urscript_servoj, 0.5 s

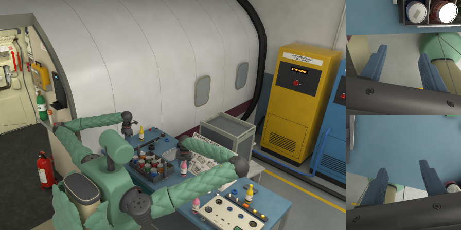R joints 114 31 -108 118 105 -76 52, 632 -9 193, 0 1 -100, 50 -87 0, 50. L joints 91 88 -75 133 101 -102 31, 499 461 240, 0 0 -100, -25 -97 0, 50. Torso joints 663. Base. Camera -604 -1103 1447, 63 62 -46, 71 -70 3
servoj([1.9843, 0.5417, -1.8876, 2.0574, 1.8361, -1.3195, 0.9042]) # right
rq_move(138) # right
servoj([1.5917, 1.5352, -1.3048, 2.3173, 1.7621, -1.7750, 0.5452]) # left
rq_move(138) # left
set_torso([0.663])
set_base([0.000, 0.000, 0.0000])

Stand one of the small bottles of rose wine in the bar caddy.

servoj([2.0496, 0.7711, -1.9500, 2.2371, 1.8124, -1.3365, 1.0937]) # right
servoj([1.5910, 1.5363, -1.3054, 2.3154, 1.7614, -1.7747, 0.5418]) # left
set_base([0.000, 0.000, -0.0001])
